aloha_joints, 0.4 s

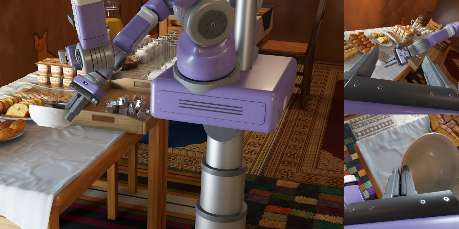R joints 44 80 41 108 39 -19 24, 488 -37 145, 41 55 -73, 90 -35 24, 8. L joints 35 33 2 146 95 61 -1, 362 104 381, 55 -81 -19, -79 -58 17, 94. Torso joints 388. Camera -294 1394 715, 29 -90 -33, -95 -31 3
[0.614, 0.579, 0.040, 2.540, 1.653, 1.071, -0.019, 1.00, 0.773, 1.391, 0.708, 1.890, 0.676, -0.336, 0.416, 0.08, 0.388]

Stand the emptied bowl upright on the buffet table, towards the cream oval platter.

[0.614, 0.579, 0.040, 2.542, 1.653, 1.071, -0.020, 1.00, 0.392, 1.438, 0.592, 1.774, 0.822, -0.529, 0.382, 0.00, 0.388]
